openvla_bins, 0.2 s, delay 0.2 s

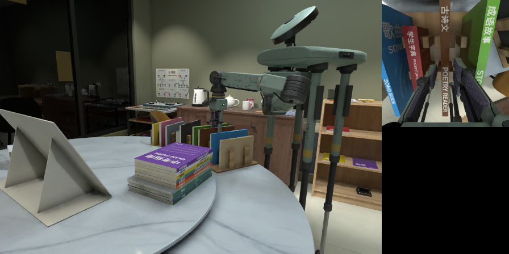R 132 4 1209, -1 98 21, -48 -19 86, 30. Base. Camera 379, 1 -98 -21

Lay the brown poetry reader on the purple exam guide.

128 128 128 128 128 128 0 128 128 128
